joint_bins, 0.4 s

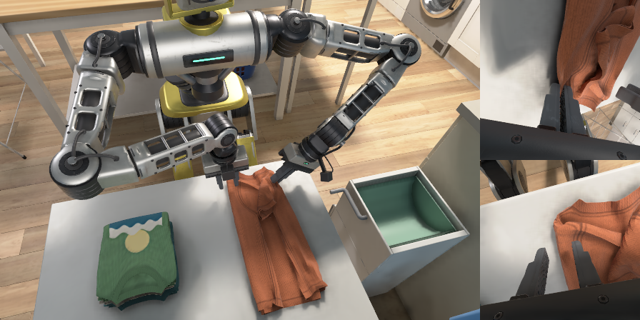R joints 79 17 -97 122 -106 84 -72, 271 5 750, 0 6 -100, 1 100 6, 31. L joints 60 75 -93 133 88 -41 -132, 272 147 724, 0 -61 -79, 3 -79 61, 3. Torso joints 283. Base. Camera 727 -79 1439, -60 15 -79, 24 97 1

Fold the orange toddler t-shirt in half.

127 121 126 120 129 130 126 72 128 128 128 128 129 128 127 0 128 128 128 128
